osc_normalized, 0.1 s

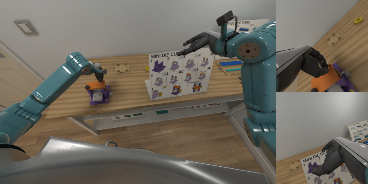R 520 -120 1222, 28 71 -64, 93 -36 0, 44, tips 15 6 124, 15 87 125, 6 44 74. L 490 301 1004, 0 0 -100, -96 -29 0, 18, tips 15 -31 124, 23 -64 126, 6 -64 125. Base. Camera 109 11 1454, 57 9 -82, 15 -99 0

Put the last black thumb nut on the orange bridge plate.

[0.000, 0.000, 0.000, 0.000, 0.000, 0.000, 0.07, 0.000, 0.000, 0.000, 0.000, 0.000, 0.000, 0.000, 0.000, 0.000, 0.000, 0.000, 0.000, 0.000, 0.000, 0.000, 0.94, 0.000, 0.000, 0.000, 0.000, 0.000, 0.000, 0.000, 0.000, 0.000, 0.000, 0.000, 0.000]
